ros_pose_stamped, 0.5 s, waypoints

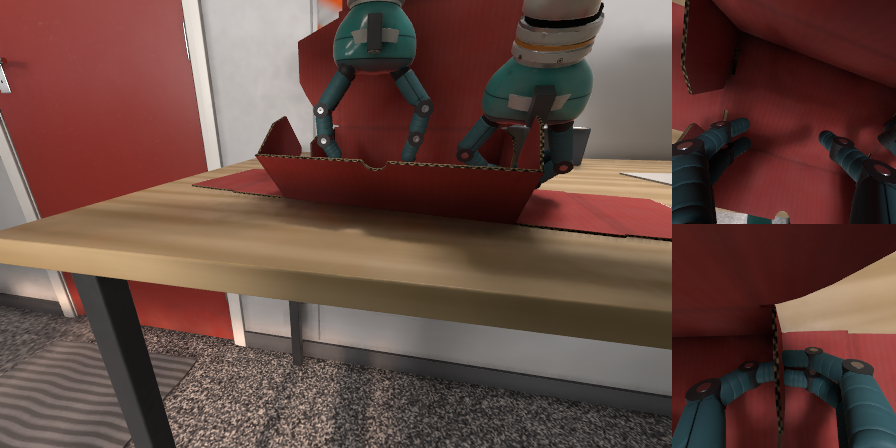R 562 -157 18, 47 -11 -88, -24 -97 -1, 0, tips 0 -10 128, 12 5 129, -12 5 131. L 548 13 56, 1 -1 -100, 1 -100 1, 75, tips 0 47 145, 12 -45 146, -12 -44 145. Base. Camera 177 12 94, 93 11 -35, 12 -99 0
right_pose: {position: {x: 0.5624, y: -0.1574, z: 0.0181}, orientation: {x: 0.962, y: -0.117, z: 0.246, w: 0.025}}
right_gripper: {position: 0.0000}
right_thumb: {thumb_x: 0.0000, thumb_y: -0.0101, thumb_z: 0.1276}
right_index: {index_x: 0.0115, index_y: 0.0051, index_z: 0.1290}
right_middle: {middle_x: -0.0115, middle_y: 0.0050, middle_z: 0.1308}
left_pose: {position: {x: 0.5478, y: 0.0133, z: 0.0558}, orientation: {x: 1.000, y: 0.003, z: 0.004, w: 0.004}}
left_gripper: {position: 0.0745}
left_thumb: {thumb_x: 0.0000, thumb_y: 0.0471, thumb_z: 0.1452}
left_index: {index_x: 0.0115, index_y: -0.0449, index_z: 0.1457}
left_middle: {middle_x: -0.0115, middle_y: -0.0441, middle_z: 0.1453}
base: {forward: 0.0000, left: 0.0000, turn_left: 0.000}

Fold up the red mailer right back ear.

right_pose: {position: {x: 0.5636, y: -0.1600, z: 0.0103}, orientation: {x: 0.963, y: -0.118, z: 0.240, w: 0.027}}
right_thumb: {thumb_x: 0.0000, thumb_y: 0.0019, thumb_z: 0.1216}
right_index: {index_x: 0.0115, index_y: -0.0057, index_z: 0.1236}
right_middle: {middle_x: -0.0115, middle_y: -0.0070, middle_z: 0.1228}
left_pose: {position: {x: 0.5297, y: 0.0293, z: 0.0982}, orientation: {x: 0.995, y: -0.060, z: 0.025, w: 0.081}}
left_gripper: {position: 0.0470}
left_thumb: {thumb_x: 0.0000, thumb_y: 0.0317, thumb_z: 0.1299}
left_index: {index_x: 0.0115, index_y: -0.0306, index_z: 0.1306}
left_middle: {middle_x: -0.0115, middle_y: -0.0308, middle_z: 0.1301}
